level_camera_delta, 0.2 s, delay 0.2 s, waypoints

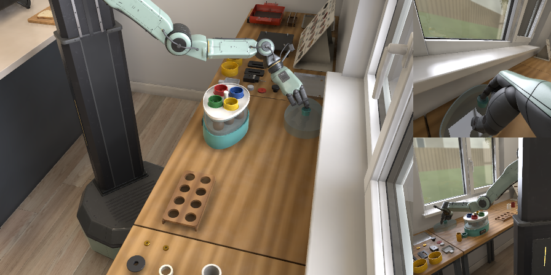R 375 874 1305, 49 87 6, 24 -7 -97, 30, tips 20 22 149, 21 90 150, 8 52 89, -13 48 80. Base. Camera 957, -1 63 78, 100 1 0

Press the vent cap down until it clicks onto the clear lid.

R502492494507499506502t500500500i494504501m500500499r500500500 B500500500
